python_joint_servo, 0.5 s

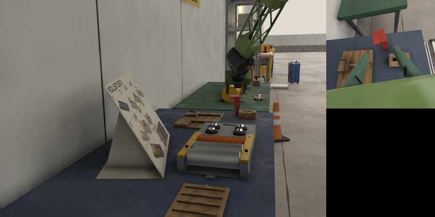R joints 11 51 90 82 -23 122, 1060 -293 129, 53 -50 -68, -69 -73 0, 66. Torso joints 694. Base. Camera 4 896 384, 79 -57 -21, -59 -81 -3
arm.servo_j([0.195, 0.888, 1.577, 1.432, -0.403, 2.132])
arm.gripper.move(0.066)
torso.move(0.694)
base.move(0.000, 0.000, 0.000)

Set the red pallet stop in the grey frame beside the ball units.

arm.servo_j([0.233, 0.927, 1.471, 1.415, -0.352, 2.051])
